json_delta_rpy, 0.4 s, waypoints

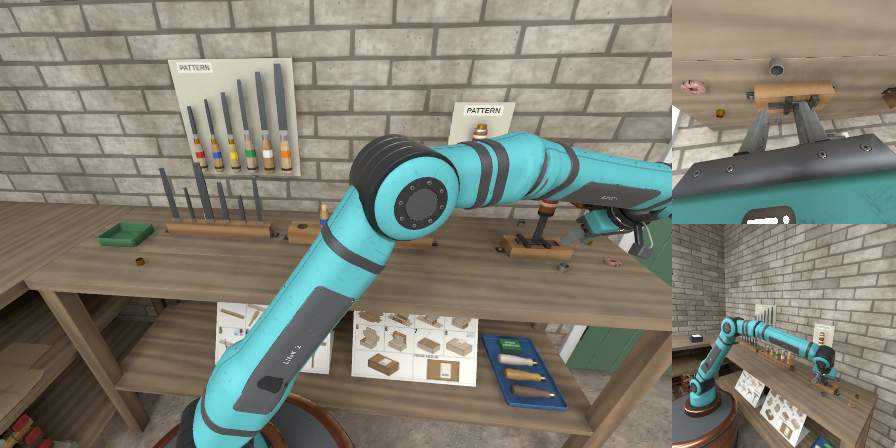R 121 -899 98, 56 -8 -82, 15 99 0, 42. Camera -296 -140 507, 83 -26 -49, -31 -95 -1

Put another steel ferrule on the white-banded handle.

{"arm": {"position": {"x": -1.0, "y": 0.0, "z": -79.3}, "rotation": {"roll": -0.1, "pitch": 0.2, "yaw": -0.1}}}
